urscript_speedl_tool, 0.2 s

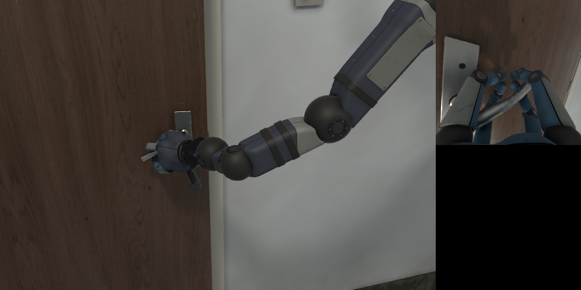R -163 505 951, -58 36 73, -78 -52 -36, 13, tips 0 -15 146, 16 0 146, 2 14 146, -16 0 146. Base. Camera 1489, -1 46 89, 100 2 0

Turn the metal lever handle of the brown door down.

speedl(in_tool([0.045, 0.083, -0.096, 0.02, 0.01, 0.70]), a=5)
rq_move(236)
set_thumb([0.000, 0.000, 0.000])
set_index([0.000, 0.000, 0.000])
set_middle([0.000, 0.000, 0.000])
set_ring([0.000, 0.000, 0.000])
set_base([0.000, 0.000, 0.00])
